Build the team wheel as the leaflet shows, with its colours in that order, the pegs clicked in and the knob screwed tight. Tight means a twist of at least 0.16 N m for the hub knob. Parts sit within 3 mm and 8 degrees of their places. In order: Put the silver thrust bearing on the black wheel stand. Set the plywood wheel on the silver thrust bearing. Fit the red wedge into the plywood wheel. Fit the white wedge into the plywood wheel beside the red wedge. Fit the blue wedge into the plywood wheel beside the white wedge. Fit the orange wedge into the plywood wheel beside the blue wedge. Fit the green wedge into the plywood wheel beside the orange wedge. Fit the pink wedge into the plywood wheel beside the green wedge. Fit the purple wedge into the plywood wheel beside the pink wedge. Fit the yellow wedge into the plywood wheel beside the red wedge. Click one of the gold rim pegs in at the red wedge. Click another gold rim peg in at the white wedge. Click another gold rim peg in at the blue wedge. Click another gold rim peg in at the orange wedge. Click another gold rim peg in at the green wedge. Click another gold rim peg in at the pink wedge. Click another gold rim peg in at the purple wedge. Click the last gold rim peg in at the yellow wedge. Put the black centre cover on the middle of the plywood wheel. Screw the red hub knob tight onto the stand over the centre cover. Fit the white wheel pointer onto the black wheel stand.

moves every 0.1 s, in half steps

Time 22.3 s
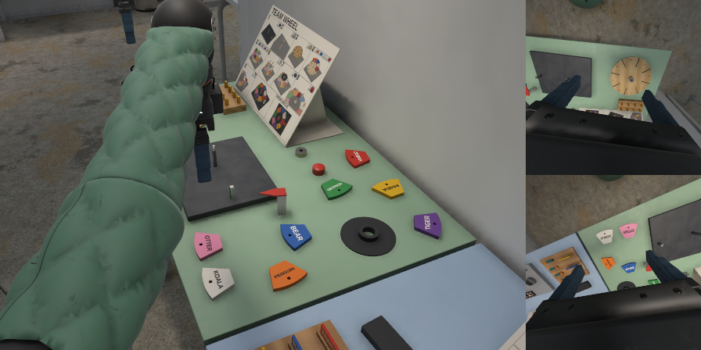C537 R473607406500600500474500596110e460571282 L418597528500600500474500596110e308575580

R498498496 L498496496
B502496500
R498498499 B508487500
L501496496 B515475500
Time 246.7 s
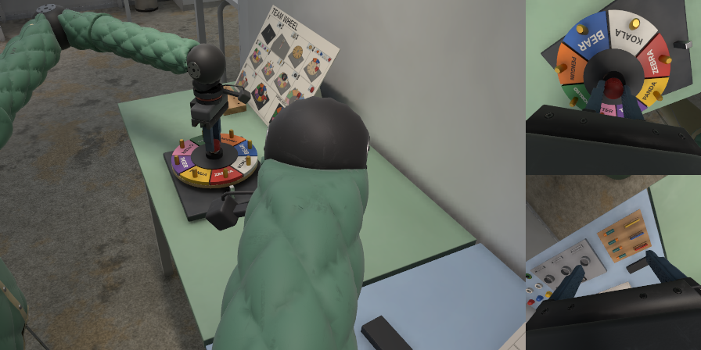C537 R511607330500600500485500599110e478583213 L468655489500600500467500406031e359600552

hold
hold
L497496498
L497494498500492500500
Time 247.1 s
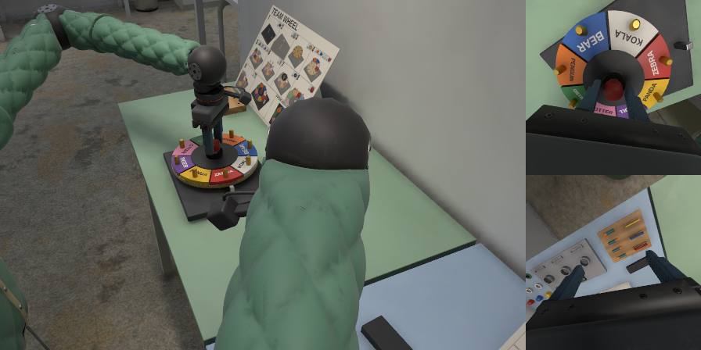C537 R512607330500600500485500599110e478583213 L469656489500600500467500406044e359601552

L497496498500454500500
L498498499500414500500e508492499
L498498499500392500500
L500496497500388500500
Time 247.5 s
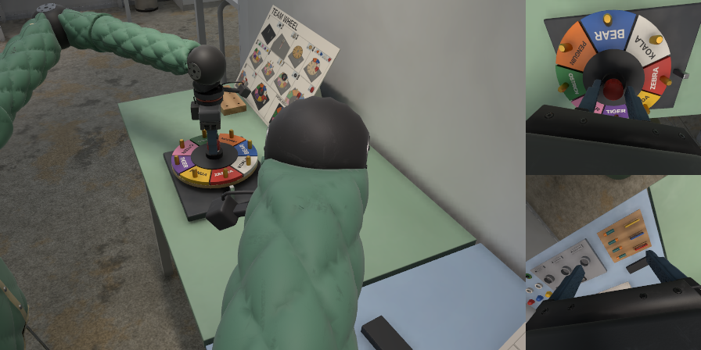C537 R511607330500600500485500599110e478583213 L468656489500600500516500401044e359600552

L500496497500386500500e511494498
L498496499500388500500
L498496499500388500500e510490497
L497498498500390500500
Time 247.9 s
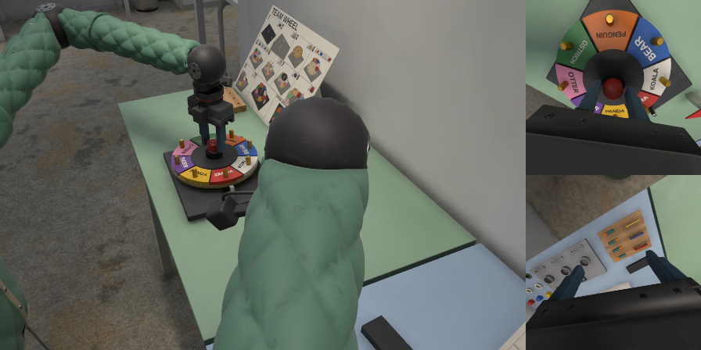C537 R511607330500600500485500599110e478583213 L468656489500600499583500444044e359599552

L500496497500390500500
L500496497500386500500e511492498
L498498499500388500500
L498496499500388500500e510488497
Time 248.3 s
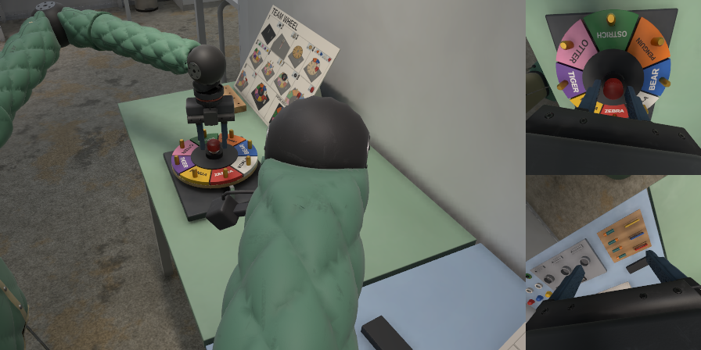C537 R511607331500600500485500599110e478583213 L469656489500600500598500521044e358599552

L498498499500388500500
L498496499500386500500
L498498499500390500500e512492497
L498498499500388500500
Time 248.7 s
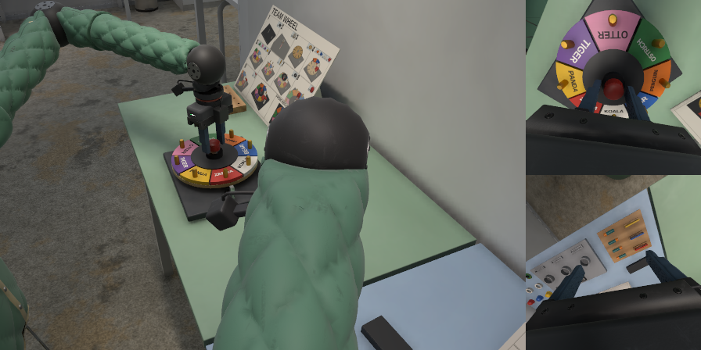C537 R511607330500600500485500599110e478583213 L469656489500600500553500585044e358598552

L500496497500388500500e512488497
L498496499500388500500
L498496499500388500500e512490497
L498498499500388500500
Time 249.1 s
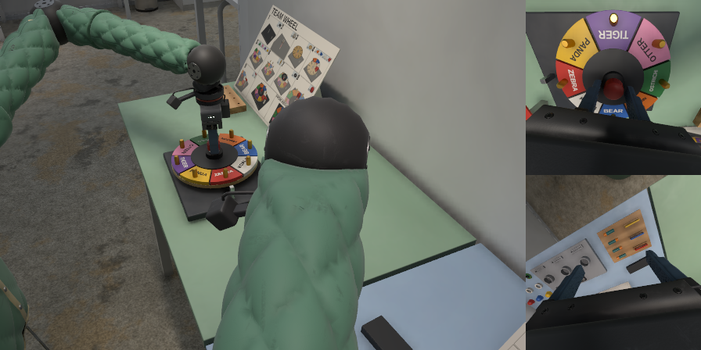C537 R511607330500600500485500599110e478583213 L469656489500600500476500597044e358597552

L498496499500388500500e512490497
L498496499500390500500
L500496497500388500500e508488499
L497498498498386499500
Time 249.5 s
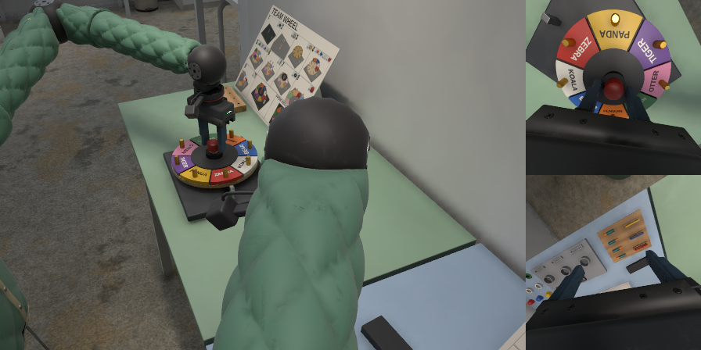C537 R511607330500600500485500599110e478583213 L469656489500600500413500550044e359595551

L497496498500386500500e510490497
L498498499500394500500
L500496497500430500500
hold
